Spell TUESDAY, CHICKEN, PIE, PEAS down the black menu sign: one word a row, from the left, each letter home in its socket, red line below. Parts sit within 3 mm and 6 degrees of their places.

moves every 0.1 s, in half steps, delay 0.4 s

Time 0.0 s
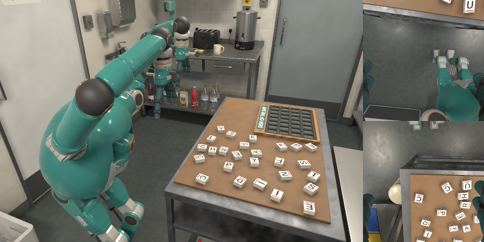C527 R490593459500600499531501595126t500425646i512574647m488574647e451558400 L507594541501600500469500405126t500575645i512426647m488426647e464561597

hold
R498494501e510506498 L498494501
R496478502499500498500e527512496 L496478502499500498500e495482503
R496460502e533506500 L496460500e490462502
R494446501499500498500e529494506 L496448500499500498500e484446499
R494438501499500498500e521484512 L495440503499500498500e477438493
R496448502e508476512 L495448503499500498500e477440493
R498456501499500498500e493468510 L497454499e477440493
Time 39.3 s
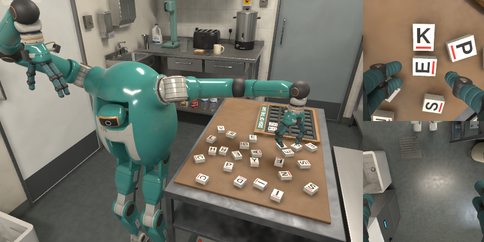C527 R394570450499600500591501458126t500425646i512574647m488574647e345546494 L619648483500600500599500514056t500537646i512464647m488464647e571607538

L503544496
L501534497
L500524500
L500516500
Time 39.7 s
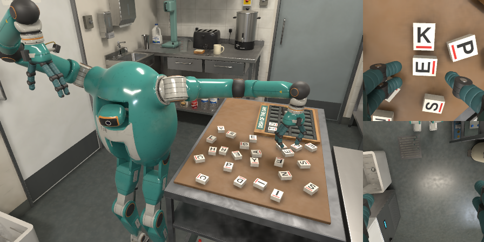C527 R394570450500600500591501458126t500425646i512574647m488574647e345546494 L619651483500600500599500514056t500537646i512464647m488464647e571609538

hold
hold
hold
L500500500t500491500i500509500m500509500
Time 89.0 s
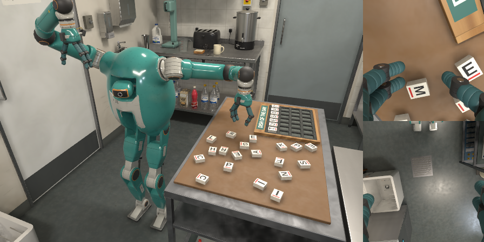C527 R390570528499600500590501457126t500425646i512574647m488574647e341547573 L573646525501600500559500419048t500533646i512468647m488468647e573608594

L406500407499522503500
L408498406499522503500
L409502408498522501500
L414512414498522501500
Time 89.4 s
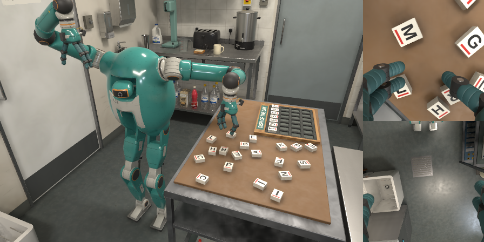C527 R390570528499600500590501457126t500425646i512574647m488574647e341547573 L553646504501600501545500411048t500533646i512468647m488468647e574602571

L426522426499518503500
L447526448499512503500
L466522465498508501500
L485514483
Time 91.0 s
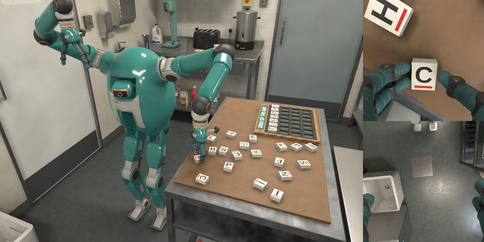C527 R389570528500600500590501457126t500425646i512574647m488574647e341547573 L524658473500600500521500402033t500526646i512476647m488476647e552566534

L500498500i500509498
L500490500t500489497
L503480501500498500500
L511470506500492500500t500490497i500508498m500509498
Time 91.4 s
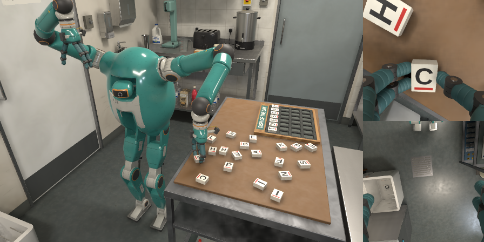C527 R389570528500600500590501457126t500425646i512574647m488574647e341547573 L524659473500600500521500402028t500523645i512479646m488479646e552566534

L523464511500484500500
L542466518500472500500t500491497i500507498m500507498
L564468528500458500500t500492498
L584472538502444499500i500506498m500506498
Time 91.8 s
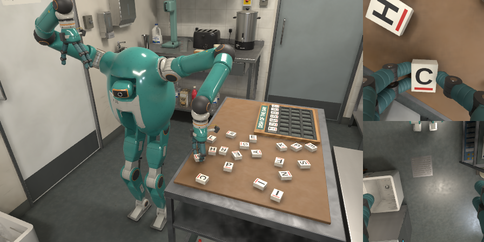C527 R389570528500600500590501457126t500425646i512574647m488574647e341547573 L524656473500600500522500403027t500523645i512479646m488479646e556571537

L598476545502432499500t500493498
L607480550502426499500i500505499
L613486553502422499500
L613494553504420498500m500505499e520510570
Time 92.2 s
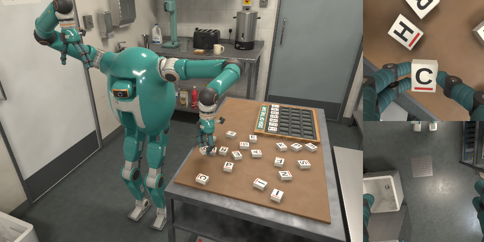C527 R390570528500600500590500457126t500425646i512574647m488574647e341547573 L534648478499600499546500411028t500524645i512479646m488479646e567591548

L613498553504420498500t500493498e516496568
L613498553501422497500e512500558
L613500553501422497500t500494498
L612500551502422499500
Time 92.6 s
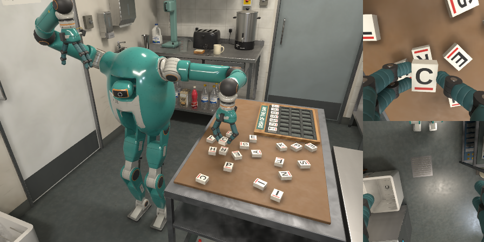C527 R390570528500600500590500457126t500425646i512574647m488574647e341547573 L557645489499600500585501448028t500524645i512479646m488479646e573600563

L611500550502422499500
L612502551502422499500
L612500551500422500500
L612500551500422500500
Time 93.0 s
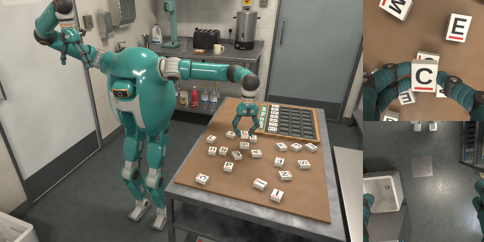C527 R389570528500600500590500457126t500425646i512574647m488574647e341547573 L581644501500600500600500504028t500524645i512479647m488479647e575601575

L610502550502424499500
L599508547501432497500
L587516539501440497500
L564520528501456497500
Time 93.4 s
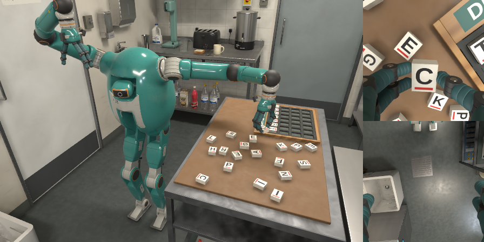C527 R390570528500600500590500457126t500425646i512574647m488574647e341547573 L605644513499600500581501559028t500524645i512479647m488479647e575601579

L541518516501472497500
L520512506499486498500
hold
hold
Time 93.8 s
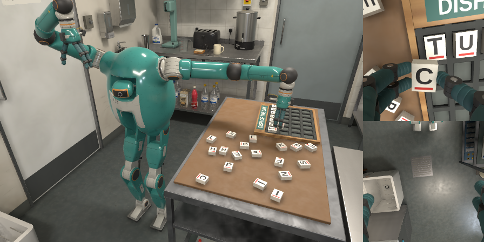C527 R390570528500600500590500457126t500425646i512574647m488574647e341547573 L625647523499600500544500590028t500524645i512479647m488479647e575599576

hold
L503512496502502499500
L506524495500504500500
L506526493
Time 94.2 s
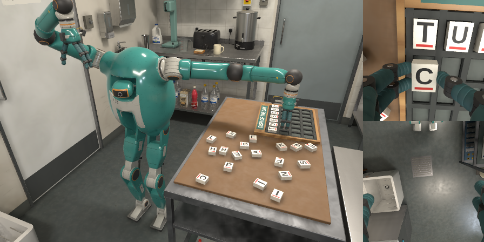C527 R389570528500600500590501457126t500425646i512574647m488574647e341547573 L629649524500600500535500594028t500524645i512479647m488479647e575599575

L501520497
L500514500
L500510500
L500506500
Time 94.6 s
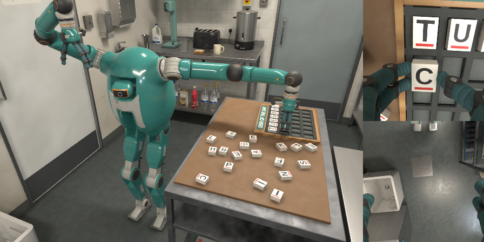C527 R390570528500600500590501457126t500425646i512574647m488574647e341547573 L630652524500600500537500593028t500524645i512479647m488479647e574601573

L500504500
hold
hold
hold
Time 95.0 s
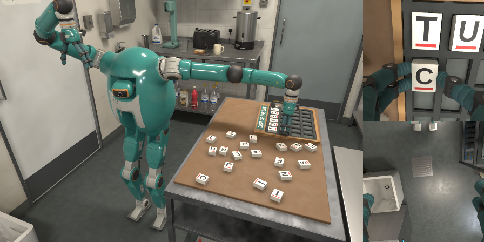C527 R390570528500600500590501457126t500425646i512574647m488574647e341547573 L630655523500600500537500593028t500524645i512479647m488479647e574602573

Lt500497499i500503499m500503499
Lt500499500i500501500m500501500
Lt500501500i500498500m500498500
Lt500503500i500497500m500497500
L500490500t500504500i500496500m500496500
L498480501500502500500t500508500i500491500m500491500
L489474496500510500500t500510500i500488500m500488500
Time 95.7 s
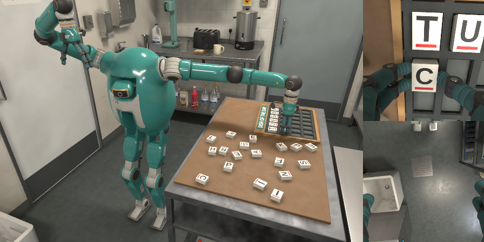C527 R390570528500600500590501457126t500425646i512574647m488574647e341547573 L630655523500600500537500593030t500525645i512478647m488478647e574602573

L479474492500520500500
L463474486500536500500
L447476481500550500500e501504522
L431482475500566500500
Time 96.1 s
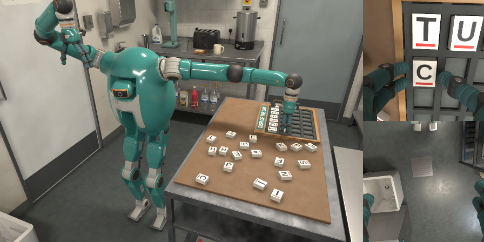C527 R390570528500600500590501457126t500425646i512574647m488574647e341547573 L629652523500600500539500592046t500533645i512469647m488470647e575600574

L419488467500578500500
L409494465500586500500
L404498465500590500500
L404498465500592500500
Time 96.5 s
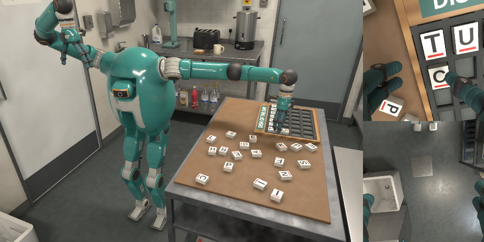C527 R389570528500600500590501457126t500425646i512574647m488574647e341547573 L618647519500600500569500572056t500537645i512464647m488464647e575600579

L406500464498590501500
L405500462499590503500
L403500463501592502500
L403498463500594500500
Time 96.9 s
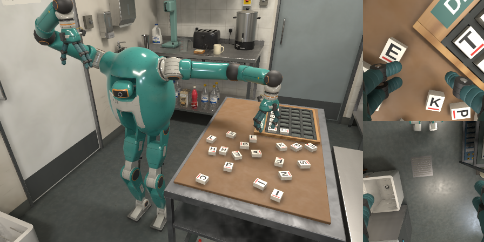C527 R390570528499600500590501457126t500425646i512574647m488574647e341547573 L598646511501600500599499514056t500537645i512464647m488464647e575601581

L403500463498592501500
L405500462498590501500
L406500464500592500500
L404498465501592502500
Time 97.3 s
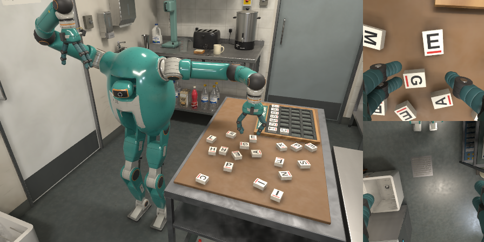C527 R390570528499600500590501457126t500425646i512574647m488574647e341547573 L578646503501600500586500448056t500537645i512464647m488464647e575600576

L406502464499590503500
L414514467498582501500
L427524472498570501500
L446524479499552503500
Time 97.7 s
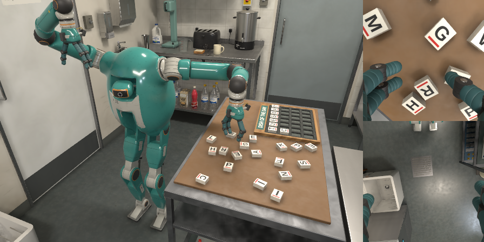C527 R390570528499600500590501457126t500425646i512574647m488574647e341547573 L557646495501600501534500406056t500537645i512464647m488464647e574597566

L465520486501534502500
L484512494500516500500
hold
L500500500498500501500
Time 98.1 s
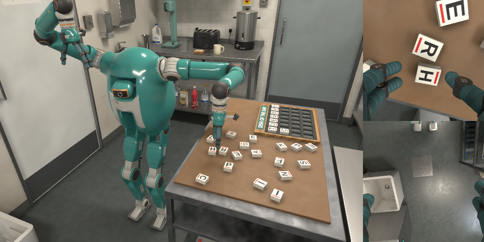C527 R389570528499600500590501457126t500425646i512574647m488574647e341547573 L542650488500600500482500402056t500537645i512464647m488464647e571593557

hold
L500502500t500496500i500504500m500504500
L500520500t500493500i500507500m500507500
L499540503t500493499i500505499m500506499
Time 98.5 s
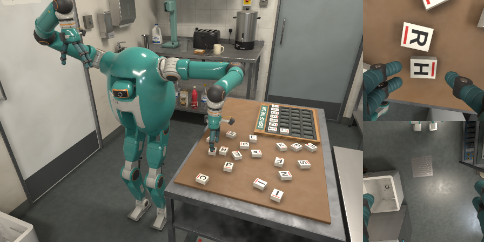C527 R390570528499600500590501457126t500425646i512574647m488574647e341547573 L539652487500600500475500403056t500537645i512464647m488464647e570593555

L499534503t500498500i500503500m500503500
L500520500t500496500i500505500m500505500
Lt500496500
Lt500498500i500502500m500502500
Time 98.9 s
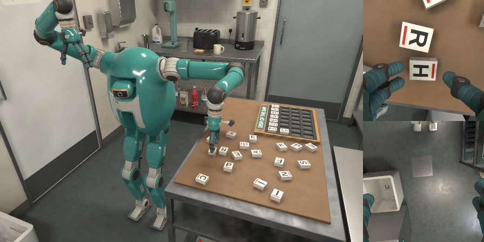C527 R389570528500600500590501457126t500425646i512574647m488574647e341547573 L539656487500600500475500403045t500531645i512469646m488470647e570593555

Lt500489497i500508498m500508498
Lt500483495i500513497m500513497
Li500512497
L500498500t500486496m500512497
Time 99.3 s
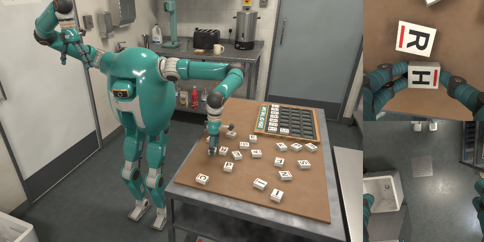C527 R389570528500600500590501457126t500425646i512574647m488574647e341547573 L539658487500600500475500403039t500528645i512473647m488473647e570594555

L500490500t500488497i500510498m500510498
L503482501t500490497i500508498
L511472506500496500500t500491498m500508498
L526466512500488500500t500492498i500507499m500507498
L543464522500480500500i500506499
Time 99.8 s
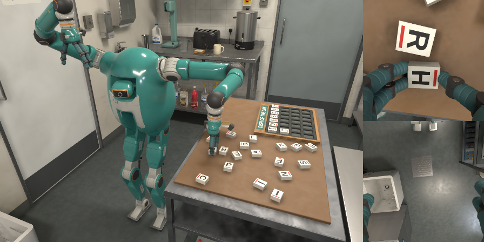C527 R390570528500600500590501457126t500425646i512574647m488574647e341547573 L539658487500600500475500403035t500526645i512474646m488474646e570594555

L563468530500472500500t500493498i500505499m500506498
L582472539502464499500m500506499
L596476546502458499500t500494499m500505499
L605480550500454500500e510512564
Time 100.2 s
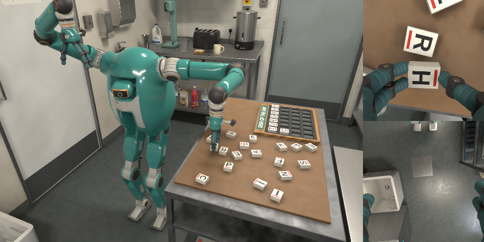C527 R389570528500600500590501457126t500425646i512574647m488574647e341547573 L543652489500600500480500402036t500527645i512474646m488474647e572596560

L611486554500452500500
L614492555502450499500
L613498553502450499500
L613500553502450499500i500504499
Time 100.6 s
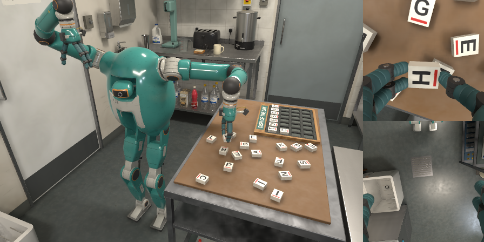C527 R390570528500600500590500457126t500425646i512574647m488574647e341547573 L561646498500600500508500400036t500527645i512474647m488474647e574600573

L613502553502450499500t500494499
L615502552501450497500t500495499m500504499
L613500553499450498500
L613500553499450498500i500503499
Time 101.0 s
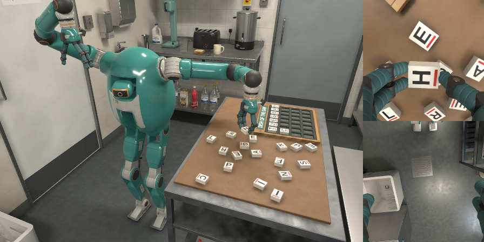C527 R390570528500600500590500457126t500425646i512574647m488574647e341547573 L585644510499600500544500410036t500527645i512474647m488474647e575602584

L613502553502450499500
L603510547502454499500
L588516538501462497500
L564520528499472498500i500504499
